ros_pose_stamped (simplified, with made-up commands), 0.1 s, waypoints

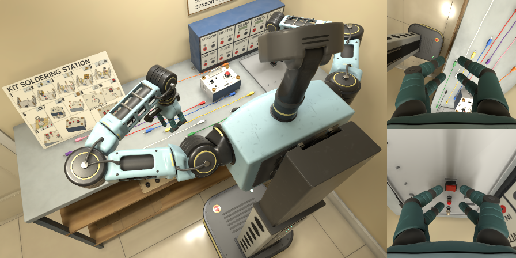R 541 -421 60, 3 -26 -96, 99 10 0, 29, tips 19 -23 131, 19 23 131, -19 23 131, -19 -23 131. L 296 239 221, 0 0 -100, 94 34 0, 21, tips 18 18 131, 19 -19 131, -19 -19 131, -19 19 131. Base. Camera -211 353 963, 51 -20 -84, -43 -90 -5
right_pose: {position: {x: 0.5409, y: -0.4214, z: 0.0603}, orientation: {x: 0.663, y: 0.736, z: -0.089, w: 0.099}}
right_gripper: {position: 0.0290}
right_thumb: {thumb_x: 0.0186, thumb_y: -0.0227, thumb_z: 0.1310}
right_index: {index_x: 0.0186, index_y: 0.0225, index_z: 0.1314}
right_middle: {middle_x: -0.0186, middle_y: 0.0226, middle_z: 0.1309}
right_ring: {ring_x: -0.0186, ring_y: -0.0227, ring_z: 0.1307}
left_pose: {position: {x: 0.2956, y: 0.2388, z: 0.2213}, orientation: {x: -0.573, y: -0.819, z: 0.001, w: 0.001}}
left_gripper: {position: 0.0214}
left_thumb: {thumb_x: 0.0185, thumb_y: 0.0184, thumb_z: 0.1314}
left_index: {index_x: 0.0186, index_y: -0.0192, index_z: 0.1309}
left_middle: {middle_x: -0.0186, middle_y: -0.0188, middle_z: 0.1311}
left_ring: {ring_x: -0.0186, ring_y: 0.0185, ring_z: 0.1312}
base: {forward: 0.0000, left: 0.0000, turn_left: 0.000}

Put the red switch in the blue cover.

right_pose: {position: {x: 0.5327, y: -0.4207, z: 0.0597}, orientation: {x: 0.897, y: 0.422, z: -0.122, w: 0.056}}
right_gripper: {position: 0.0282}
right_index: {index_x: 0.0186, index_y: 0.0218, index_z: 0.1313}
right_middle: {middle_x: -0.0186, middle_y: 0.0227, middle_z: 0.1308}
right_ring: {ring_x: -0.0186, ring_y: -0.0227, ring_z: 0.1306}
left_pose: {position: {x: 0.2956, y: 0.2394, z: 0.2210}, orientation: {x: -0.575, y: -0.818, z: 0.000, w: 0.001}}
left_index: {index_x: 0.0186, index_y: -0.0187, index_z: 0.1309}
left_middle: {middle_x: -0.0186, middle_y: -0.0181, middle_z: 0.1314}
left_ring: {ring_x: -0.0186, ring_y: 0.0188, ring_z: 0.1313}
base: {forward: -0.0001, left: -0.0001, turn_left: 0.000}
